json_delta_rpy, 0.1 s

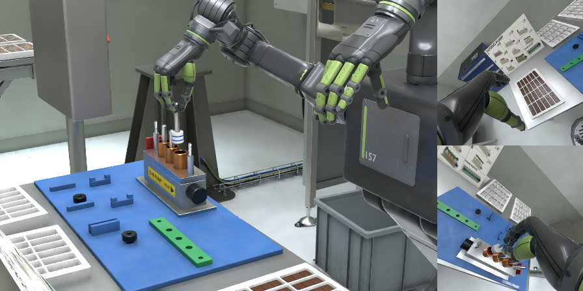R 419 -305 232, 1 -1 -100, 100 -2 1, 3, tips 16 35 124, 23 53 125, 6 53 125, -10 43 56, -22 42 51. L 371 209 343, 0 0 -100, -100 0 0, 96, tips 15 12 123, 21 -106 124, 4 -106 125, -13 -107 122, -28 -104 102. Base. Camera 1031 991 625, -46 -83 -32, -87 49 -1

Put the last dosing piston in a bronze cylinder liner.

{"right": {"position": {"x": -1.0, "y": 0.7, "z": -3.6}, "grip": 0.00}}
